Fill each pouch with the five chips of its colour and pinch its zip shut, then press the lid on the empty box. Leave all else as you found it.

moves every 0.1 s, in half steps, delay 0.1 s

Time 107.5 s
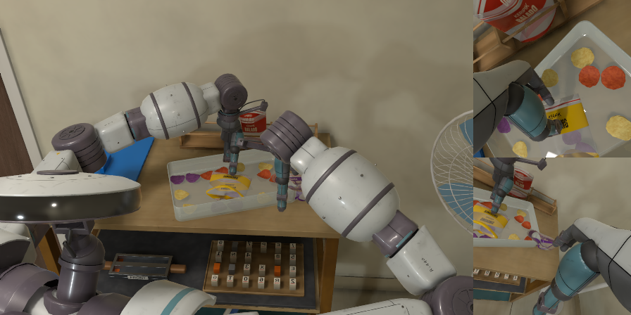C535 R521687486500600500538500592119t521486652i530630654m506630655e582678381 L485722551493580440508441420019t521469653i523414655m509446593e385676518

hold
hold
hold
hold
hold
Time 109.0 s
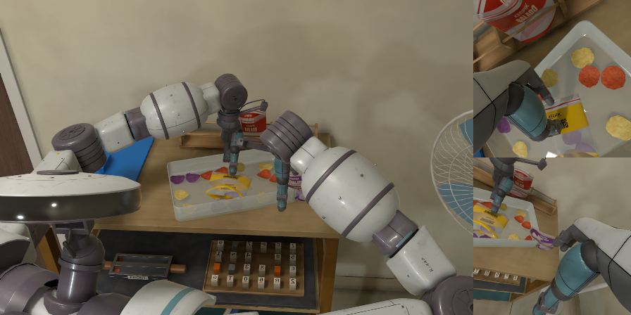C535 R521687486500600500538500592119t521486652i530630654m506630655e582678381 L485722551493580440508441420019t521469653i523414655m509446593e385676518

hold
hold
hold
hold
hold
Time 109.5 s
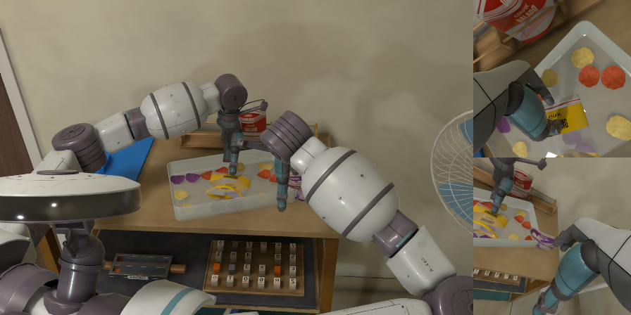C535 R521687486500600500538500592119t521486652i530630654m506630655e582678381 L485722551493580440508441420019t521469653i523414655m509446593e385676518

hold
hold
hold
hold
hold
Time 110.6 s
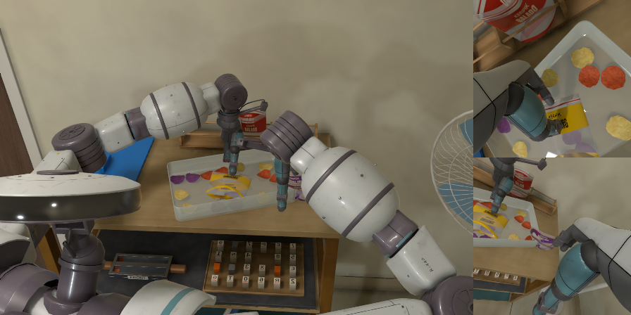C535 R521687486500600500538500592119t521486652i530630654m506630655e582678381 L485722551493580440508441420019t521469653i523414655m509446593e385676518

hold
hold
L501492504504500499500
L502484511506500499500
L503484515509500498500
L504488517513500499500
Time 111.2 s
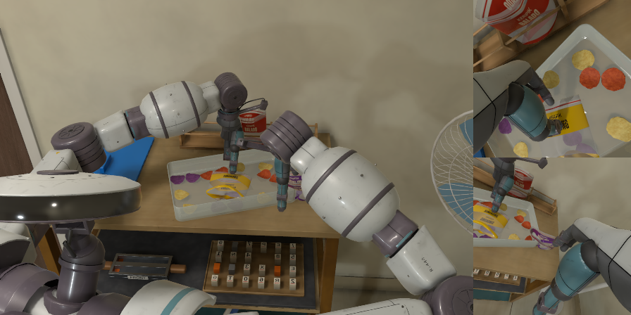C535 R521687486500600500538500592119t521486652i530630654m506630655e582678381 L485720552493581442508442419019t521469653i523414655m509446593e385675518

L502490519513500499500
L502490517511500498500
L502494511506500499500
hold
hold
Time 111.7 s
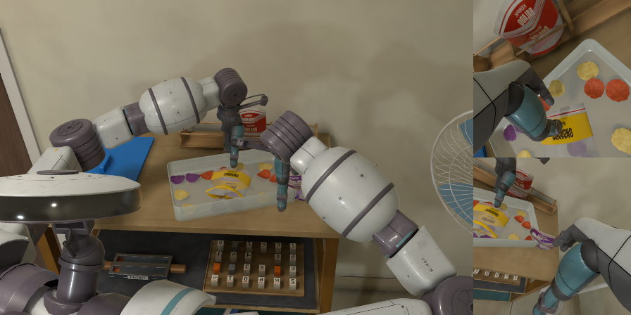C535 R521687486500600500538500592119t521486652i530630654m506630655e582678381 L486718557494586450507450414019t521469653i523414655m509446593e385673518

hold
hold
hold
L501506494500508498500t500503501i500497500
L503512488501516496500
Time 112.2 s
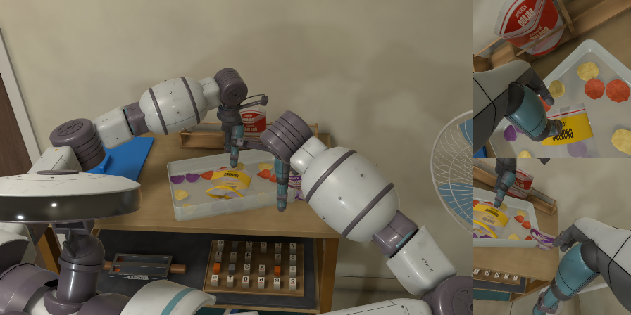C535 R521687486500600500538500592119t521486652i530630654m506630655e582678381 L486718557494586450507450414019t521469653i523414655m509446593e385673518

L503516488501514496500
L500514490500508498500t500501500
L498514491500504500500
L498512491496502501500
L498508489489500502500
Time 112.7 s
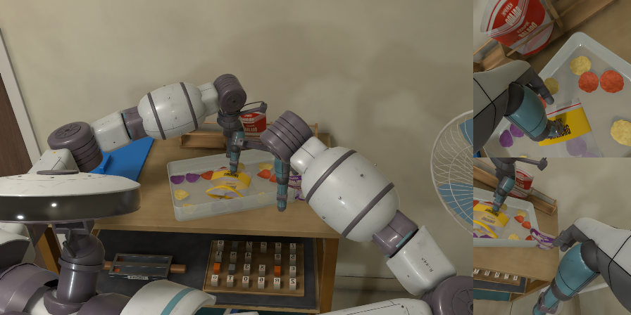C535 R521687486500600500538500592119t521486652i530630654m506630655e582678381 L486721554491587451498451413023t521472654i523412655m509446593e382676518

L498504489485500503500
L497500487483500504500
L497498487483500504500e513498497
L500498492e507496498
L500498498e502498499
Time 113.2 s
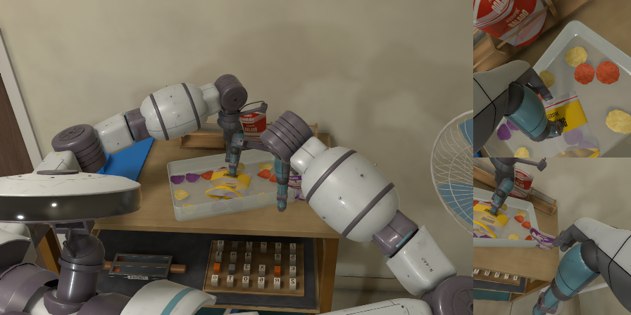C535 R521687486500600500538500592119t521486652i530630654m506630655e582678381 L485722551489580440499440420024t521472653i523412655m509446593e385677518

Le500498500
hold
L500500500
hold
hold
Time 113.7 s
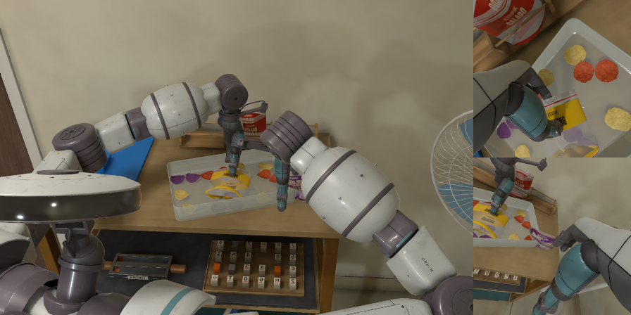C535 R521687486500600500538500592119t521486652i530630654m506630655e582678381 L485722550488579440499439421024t521472653i523412655m509446593e385676518

hold
hold
hold
hold
hold
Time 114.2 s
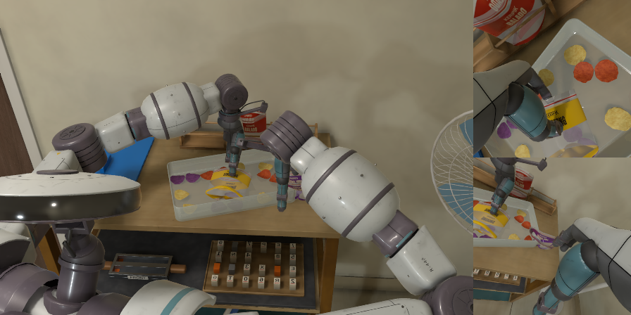C535 R521687486500600500538500592119t521486652i530630654m506630655e582678381 L485722550488579440499439421024t521472653i523412655m509446593e385676518

hold
hold
hold
hold
hold
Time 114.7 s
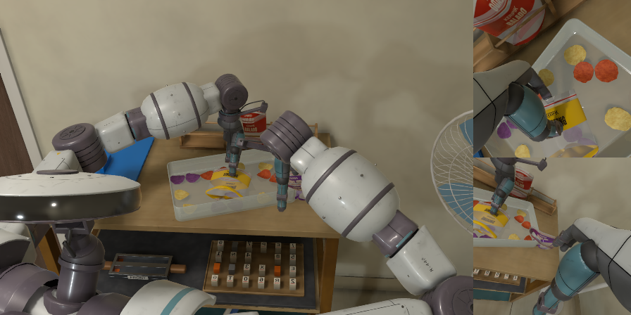C535 R521687486500600500538500592119t521486652i530630654m506630655e582678381 L485722550488579440499439421024t521472653i523412655m509446593e385676518

hold
hold
hold
hold
hold
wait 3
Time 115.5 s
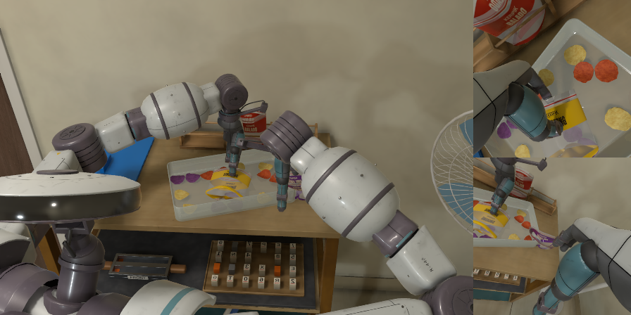C535 R521687486500600500538500592119t521486652i530630654m506630655e582678381 L485722550488579440499439421024t521472653i523412655m509446593e385676518

hold
hold
hold
hold
hold
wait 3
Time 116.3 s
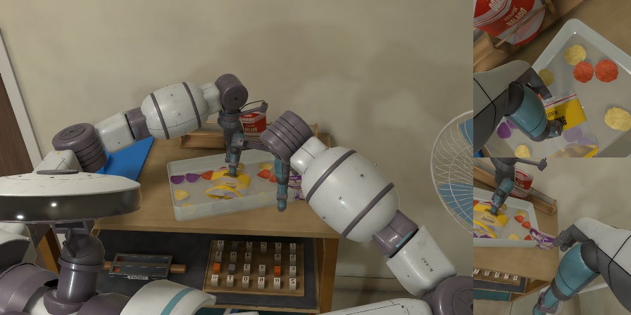C535 R521687486500600500538500592119t521486652i530630654m506630655e582678381 L485722550488579440499439421024t521472653i523412655m509446593e385676518

hold
hold
hold
hold
hold
hold
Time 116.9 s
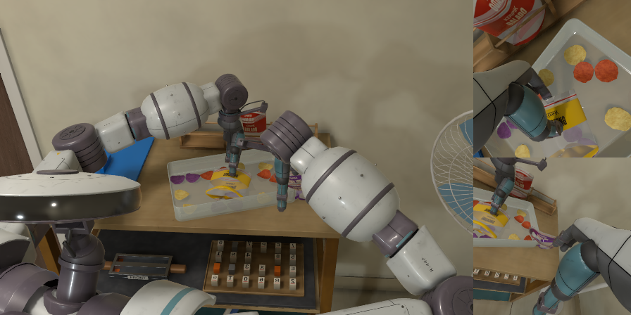C535 R521687486500600500538500592119t521486652i530630654m506630655e582678381 L485722550488579440499439421024t521472653i523412655m509446593e385676518

hold
hold
hold
hold
hold
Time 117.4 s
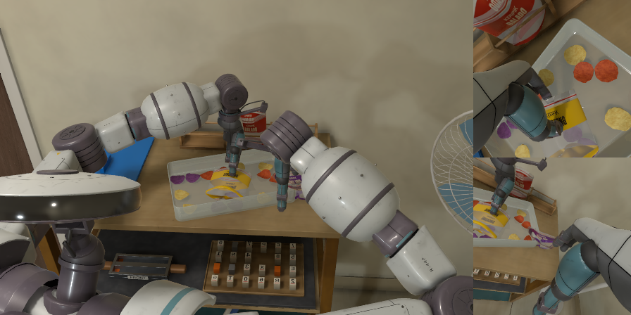C535 R521687486500600500538500592119t521486652i530630654m506630655e582678381 L485722550488579440499439421024t521472653i523412655m509446593e385676518

hold
hold
hold
hold
hold
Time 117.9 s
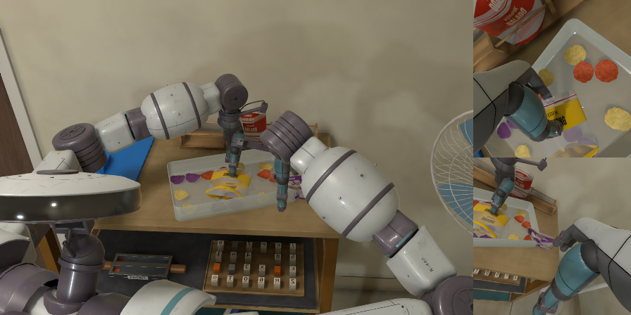C535 R521687486500600500538500592119t521486652i530630654m506630655e582678381 L485722550488579440499439421024t521472653i523412655m509446593e385676518

hold
hold
hold
hold
hold
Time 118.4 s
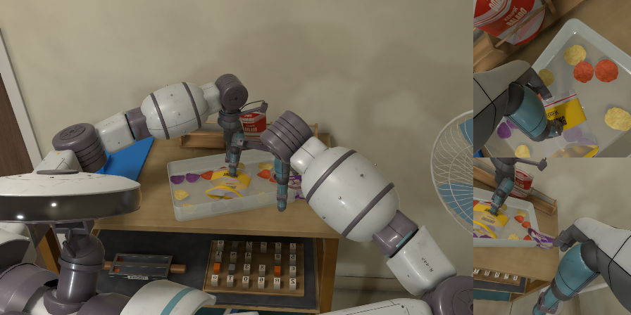C535 R521687486500600500538500592119t521486652i530630654m506630655e582678381 L485722550488579440499439421024t521472653i523412655m509446593e385676518

hold
hold
hold
hold
hold
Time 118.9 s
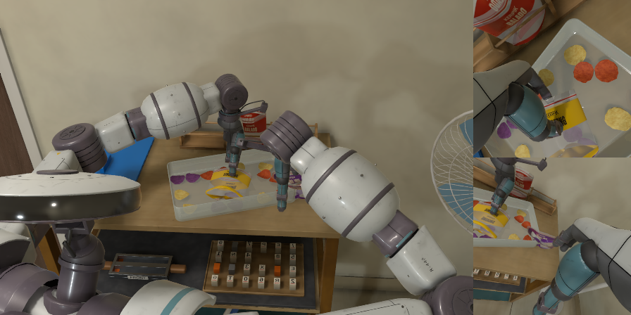C535 R521687486500600500538500592119t521486652i530630654m506630655e582678381 L485722550488579440499439421024t521472653i523412655m509446593e385676518

hold
hold
hold
hold
hold
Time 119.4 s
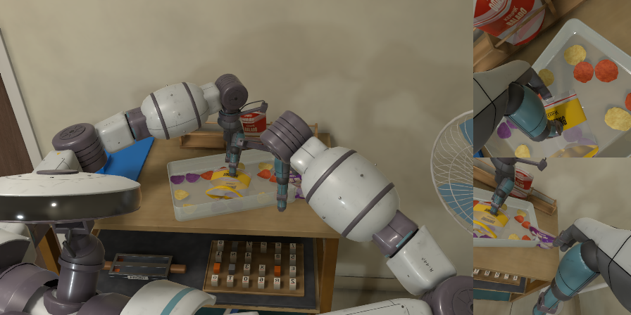C535 R521687486500600500538500592119t521486652i530630654m506630655e582678381 L485722550488579440499439421024t521472653i523412655m509446593e385676518

hold
hold
hold
hold
hold
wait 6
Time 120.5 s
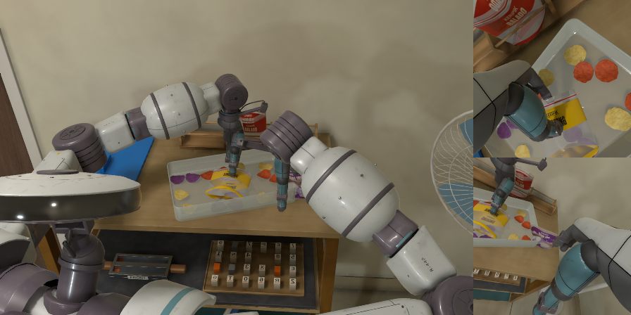C535 R521687486500600500538500592119t521486652i530630654m506630655e582678381 L485722550488579440499439421024t521472653i523412655m509446593e385676518

hold
hold
hold
hold
Lt500498500i500502500
Lt500494500i500506500
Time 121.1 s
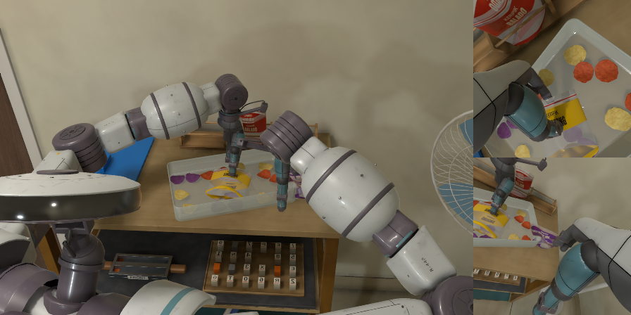C535 R521687486500600500538500592119t521486652i530630654m506630655e582678381 L485722550488579440499439421024t521472653i523412655m509446593e385676518

Li500506500
Lt500495500i500506500
Lt500495500i501507500
Li501506500
Lt500495500i501507500
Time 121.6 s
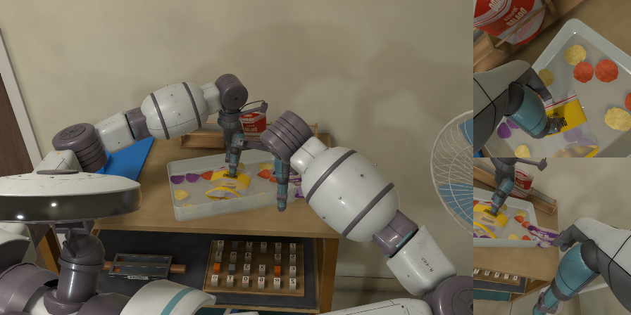C535 R521687486500600500538500592119t521486652i530630654m506630655e582678381 L485722550488579440499439421012t521465653i523420655m509446593e385676518

Lt500495500i501506500
Lt500495500i501506500
Lt500495500i501506500
Lt500495500i501506500
Lt500494500i501506500
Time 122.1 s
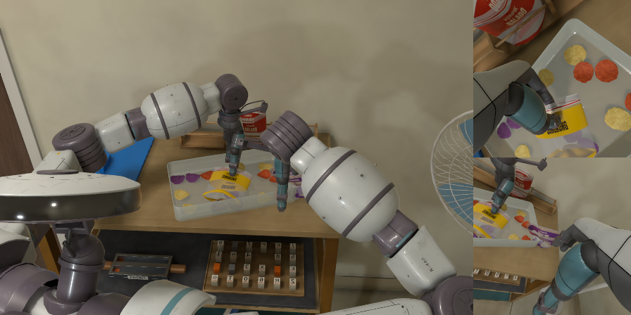C535 R521687486500600500538500592119t521486652i530630654m506630655e582678381 L485722550488579440499439421000t522458654i525429656m509446593e385676518

Lt500494500i501507499
Lt500494500
Lt500493499i500505498
Lt501494498i500505498
Lt502489497i501509497m500500497
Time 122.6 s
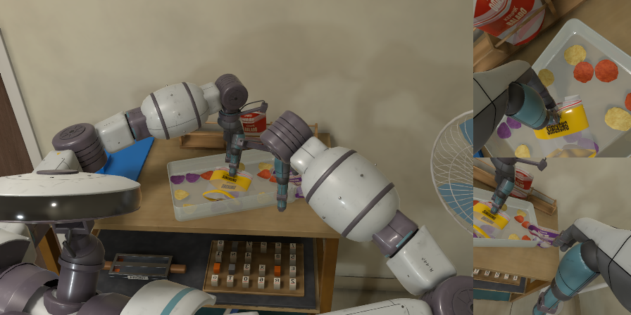C535 R521687486500600500538500592119t521486652i530630654m506630655e582678381 L485722550488579440499439421000t520455655i525435655m509446593e385676518

Lt503487497i501509497m500501496
Lm500501496
Lm500500496
Lm500500496
Lm500500496
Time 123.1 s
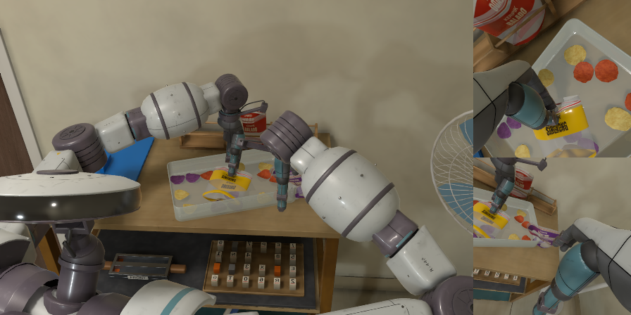C535 R521687486500600500538500592119t521486652i530630654m506630655e582678381 L485722550488579440499439421000t517455655i525437655m509446588e385676518

Lm500500496
Lm500500496
Lm500499497
Lm500499498
hold
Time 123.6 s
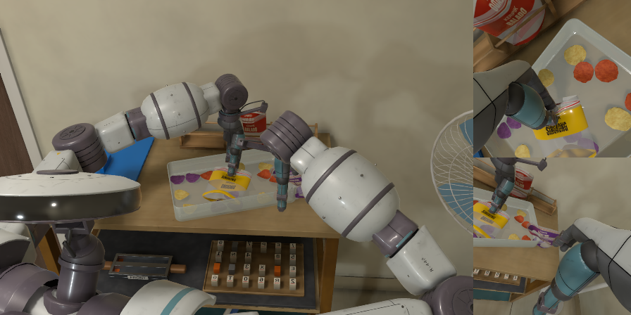C535 R521687486500600500538500592119t521486652i530630654m506630655e582678381 L485722550488579440499439421000t516454654i525437655m509446582e385676518

L500498500
L500496500
L499492498
L499490496
L499490498
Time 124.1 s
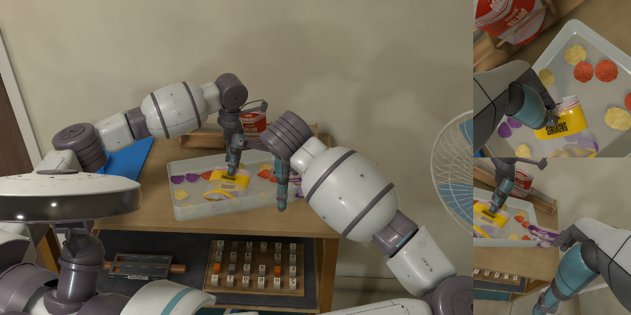C535 R521687486500600500538500592119t521486652i530630654m506630655e582678381 L485721550488579440499439421000t516454654i525437655m509445581e385676518

L499488498
L498480491504500499500
L498470483513500497500
L495464476522500495500
L493462469526500494500
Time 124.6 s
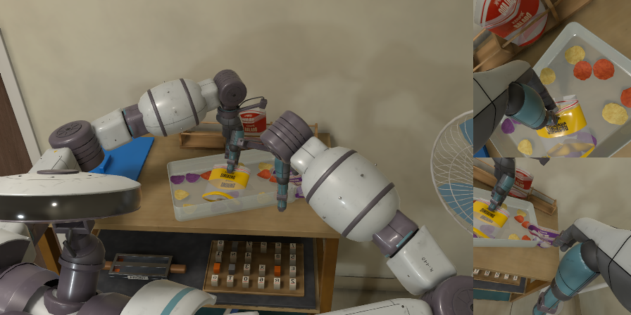C535 R521687486500600500538500592119t521486652i530630654m506630655e582678381 L485715548490583445498445417000t516454654i525437655m509445581e380673519

L492464465530500495500
L491464461530500495500e460472503
L492462459531500493500
L492462457532500493500
L491460461530500495500
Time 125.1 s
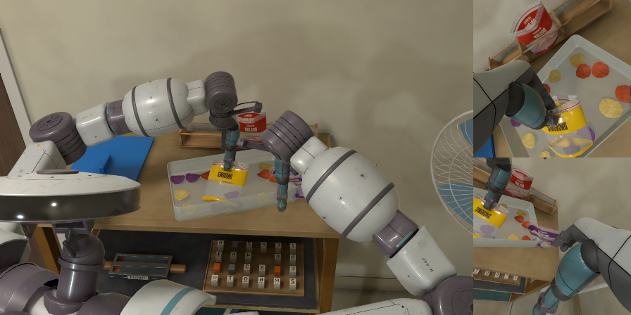C535 R521687486500600500538500592119t521486652i530630654m506630655e582678381 L483707540494595468496468405000t516454654i525437655m509445581e372668519

L493458468528500496500
L497452479524500495500e486454497
L499446485519500496500e487430493
L499440494511500498500e492436492
L500438500e504454493
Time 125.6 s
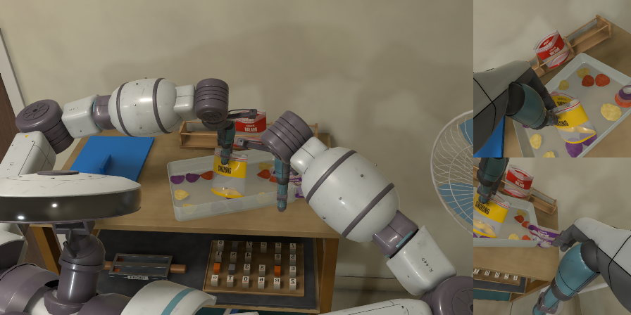C535 R521687486500600500538500592119t521486652i530630654m506630655e582679381 L482695533499600493495493400000t516455654i525437655m509445581e367657518

L501442504e504452491
L501446504e501442488
L500462502e498454489
hold
L500498502
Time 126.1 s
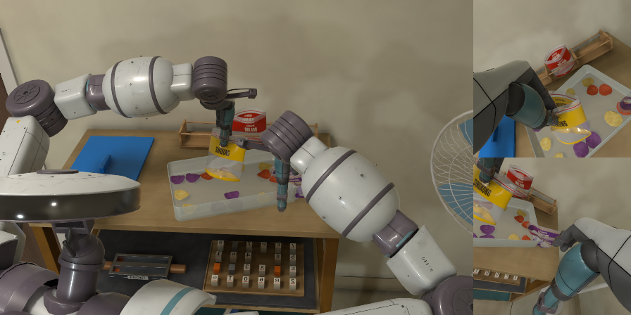C535 R521687486500600500538500592119t521486652i530630654m506630655e582678381 L482680533499600495495495400000t517455655i525437655m509445581e367643516

hold
hold
hold
hold
hold
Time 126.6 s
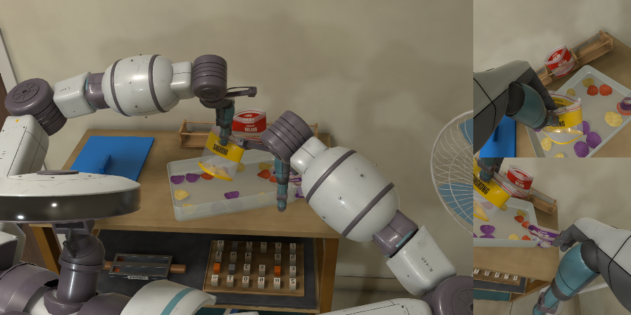C535 R521687486500600500538500592119t521486652i530630654m506630655e582678381 L482680534499600495495494400000t517455655i525437655m509445581e367643516

hold
hold
hold
hold
hold
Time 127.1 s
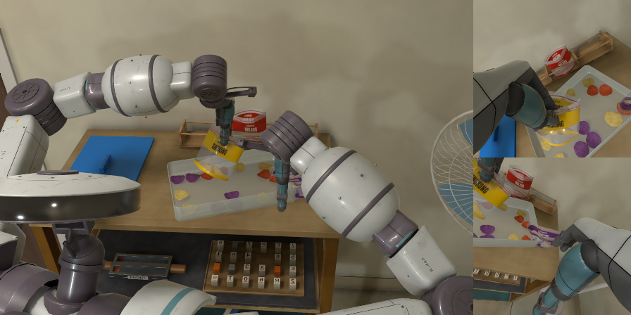C535 R521687486500600500538500592119t521486652i530630654m506630655e582678381 L482680534499600495495495400000t518456655i525437655m509445581e367643516

hold
hold
hold
hold
hold
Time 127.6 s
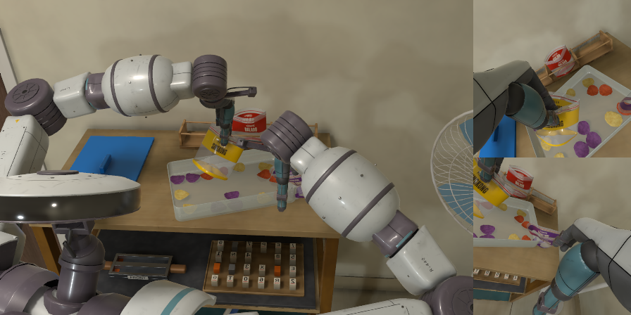C535 R521687486500600500538500592119t521486652i530630654m506630655e582678381 L482680533499600495495495400000t518456655i525437655m509445581e367643516

hold
hold
hold
hold
hold
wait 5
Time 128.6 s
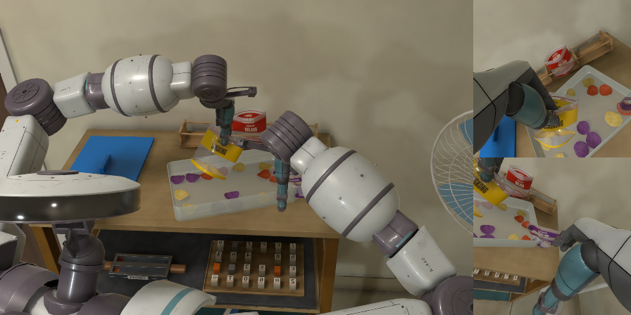C535 R521687486500600500538500592119t521486652i530630654m506630655e582678381 L482680533499600495495495400000t519456655i525437655m509445581e367643516

hold
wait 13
L489500538500498500500
L477502577500494500500
L468504599500490500500
L467502603500488500500e487504501
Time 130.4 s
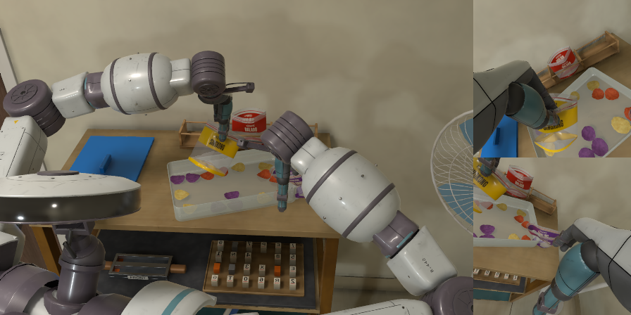C535 R521687485500600500538500592119t521486652i530630654m506630655e582678381 L480680541499600495497495400000t520456655i525437655m509445581e365644516

L466500605500486500500e488498499
L468498605502486499500
L466500605502488499500
L466502607502488500500
L468500607502486500500e513500499
